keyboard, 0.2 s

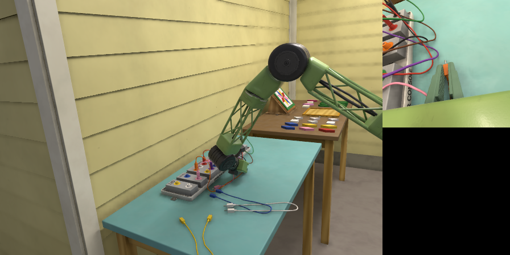R 213 572 1260, 50 57 65, 79 0 -61, 11. Base. Camera 1400, -2 26 97, 100 8 0

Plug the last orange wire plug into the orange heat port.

> r24 e1 j1 x11
